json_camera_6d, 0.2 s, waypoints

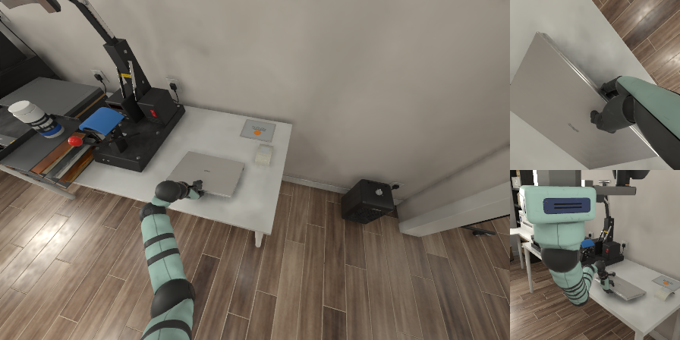R -254 53 794, 9 -55 83, -2 83 56, 22, tips 16 53 119, 25 92 125, 5 88 126, -14 87 121, -37 90 109. Base. Head 29 57. Camera 766, 0 -54 -84
{"arm": {"position": [-0.254, 0.053, 0.794], "rotation": [0.996, 0.067, -0.065, -0.020, 0.830, 0.557], "gripper": 0.022, "thumb": [0.016, 0.053, 0.119], "index": [0.025, 0.092, 0.125], "middle": [0.005, 0.088, 0.126], "ring": [-0.014, 0.087, 0.121], "little": [-0.037, 0.090, 0.109]}, "base": [0.000, 0.000, 0.000], "head": [0.502, 1.001]}

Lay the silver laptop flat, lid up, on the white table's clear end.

{"arm": {"position": [-0.253, 0.050, 0.797], "rotation": [0.996, 0.075, -0.052, -0.035, 0.844, 0.535], "gripper": 0.051, "thumb": [0.015, 0.025, 0.123], "index": [0.026, 0.100, 0.125], "middle": [0.005, 0.097, 0.126], "ring": [-0.015, 0.096, 0.121], "little": [-0.038, 0.095, 0.107]}, "base": [0.000, 0.000, 0.000], "head": [0.502, 1.002]}
